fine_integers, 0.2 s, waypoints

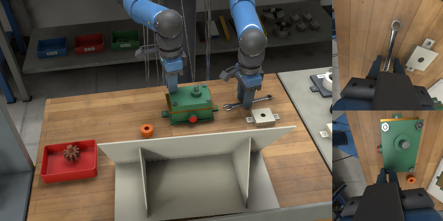R 475 -41 91, 0 0 -100, 97 24 0, 12. L 476 195 18, 0 0 -100, 97 25 0, 36. Base. Camera 1353 -45 839, -72 -1 -70, 2 100 -4
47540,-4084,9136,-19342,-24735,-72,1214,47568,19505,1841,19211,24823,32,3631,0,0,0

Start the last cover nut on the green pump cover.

47551,-4090,9033,-24844,-19219,-74,0,47582,19507,1211,19203,24813,58,3631,-6,-12,-3
